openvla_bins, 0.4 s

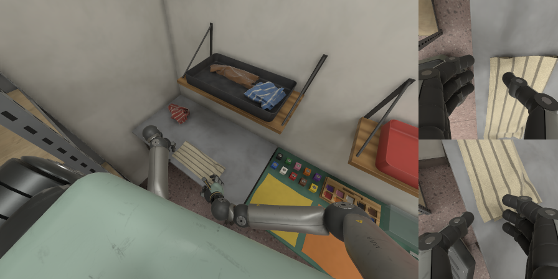R 3 231 785, -18 -10 98, 79 -61 8, 40, tips 0 -30 145, 23 28 147, 0 28 147, -23 28 147. L -233 84 890, 12 47 87, 63 -71 30, 40, tips 0 30 145, 23 -28 147, 0 -28 146, -23 -28 146. Base. Head 23 54. Camera 829, 0 -58 -81

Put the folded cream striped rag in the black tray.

127 130 120 128 128 128 83 128 128 128 128 128 128 128 128 128 128 128 128 124 128 121 126 131 129 82 128 128 128 128 128 128 128 128 128 128 128 128 128 128 128 128 128
